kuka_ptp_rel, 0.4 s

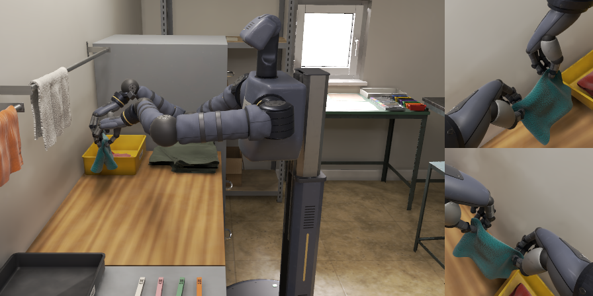R joints 46 34 -16 91 51 -80 2, 649 -271 200, 11 16 -98, 94 30 16, 5, tips 18 41 122, 21 61 125, 4 61 124, -13 57 121, -27 59 109. L joints 85 -1 -89 80 30 -71 79, 625 -156 199, 32 -10 -94, -92 20 -33, 7, tips 15 -40 122, 21 -61 125, 4 -63 125, -13 -59 121, -28 -59 109. Torso joints 681. Base. Camera 408 1449 731, -13 -93 -33, -99 14 1

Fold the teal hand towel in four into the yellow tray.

R: PTP_REL {A1 -0.86, A2 -3.54, A3 4.33, A4 -0.03, A5 -3.21, A6 -2.99, A7 -2.55}
R: GRIP(0.0)
L: PTP_REL {A1 0.07, A2 -0.03, A3 0.05, A4 -0.04, A5 0.09, A6 -0.03, A7 -0.07}
L: GRIP(0.0)
SET_torso({t1 -0.8})
